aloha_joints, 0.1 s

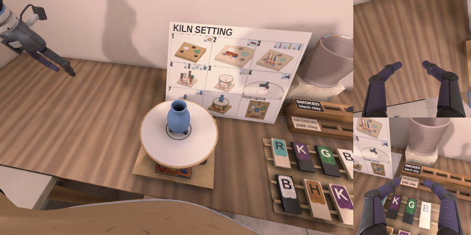R joints 135 96 -107 138 -70 -8 -150, 397 -410 193, 73 15 -67, 20 -98 1, 51, tips 0 -34 146, 0 34 147. L joints 145 61 -128 106 -81 18 -149, 401 427 188, 25 -4 -97, -18 -98 0, 45, tips 0 31 146, 0 -31 147. Torso joints 442. Base. Camera 95 13 479, 56 10 -83, 18 -98 0
[2.533, 1.070, -2.225, 1.855, -1.407, 0.310, -2.603, 0.36, 0.000, 0.031, 0.146, 0.000, -0.031, 0.147, 2.362, 1.679, -1.864, 2.401, -1.219, -0.148, -2.617, 0.41, 0.000, -0.034, 0.146, 0.000, 0.034, 0.147, 0.442, 0.000, 0.000, 0.000]

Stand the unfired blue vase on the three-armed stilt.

[2.537, 1.067, -2.224, 1.852, -1.411, 0.314, -2.604, 0.36, 0.000, 0.031, 0.146, 0.000, -0.031, 0.147, 2.451, 1.738, -1.922, 2.362, -1.254, -0.139, -2.682, 0.41, 0.000, -0.035, 0.146, 0.000, 0.035, 0.147, 0.440, 0.000, 0.000, 0.000]
